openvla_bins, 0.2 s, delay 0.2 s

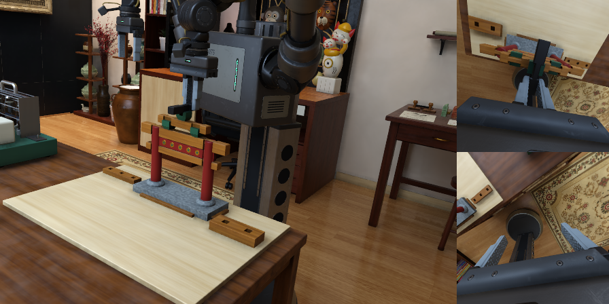R -330 -321 1308, -9 95 29, -60 -29 75, 110. L -92 -118 978, -9 95 30, -83 -24 50, 17. Camera 1209, 9 -95 -30

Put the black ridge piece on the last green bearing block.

128 128 128 128 128 128 255 128 129 128 128 128 128 1
